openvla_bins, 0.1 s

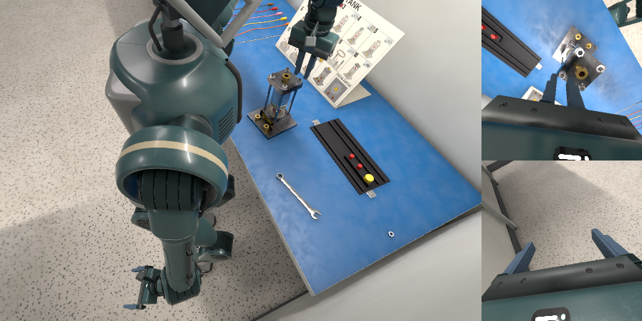R -406 474 955, -86 27 42, 1 -84 55, 110. L 175 -251 725, -7 55 83, -82 -50 26, 19. Base. Camera 1568, 9 -54 -84

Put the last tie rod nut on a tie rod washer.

128 128 128 128 128 128 255 128 128 128 129 128 129 44 128 128 128
